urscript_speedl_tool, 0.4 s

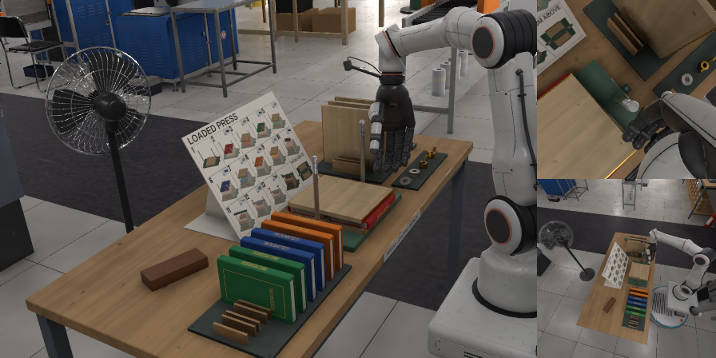R 238 607 1421, -26 66 -70, 25 75 61, 89, tips 21 11 177, 30 122 178, 6 122 178, -18 122 173, -39 125 155. Base. Camera 762, -3 41 91, 100 8 0

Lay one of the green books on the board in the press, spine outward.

speedl(in_tool([-0.035, -0.226, 0.041, -0.49, -0.45, -0.22]), a=5)
rq_move(0)
set_thumb([0.000, -0.055, -0.005])
set_index([0.000, 0.039, 0.003])
set_middle([0.000, 0.058, 0.000])
set_ring([0.000, 0.049, -0.002])
set_little([-0.002, 0.055, -0.025])
set_base([0.000, 0.000, 0.000])
